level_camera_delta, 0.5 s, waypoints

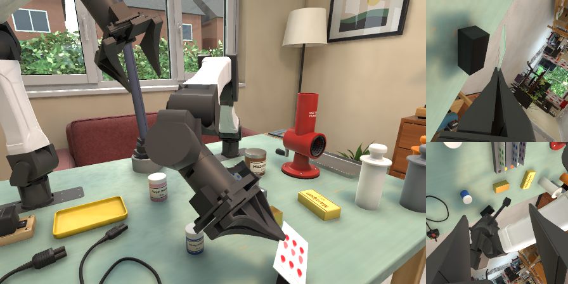R -151 17 522, 54 84 -3, 67 -40 62, 75. L 95 232 293, 64 61 -48, 56 -79 -25, 0. Camera 1072, 0 29 96, 100 1 0

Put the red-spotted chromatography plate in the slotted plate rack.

R500500500500500500500 L472443598485469548499
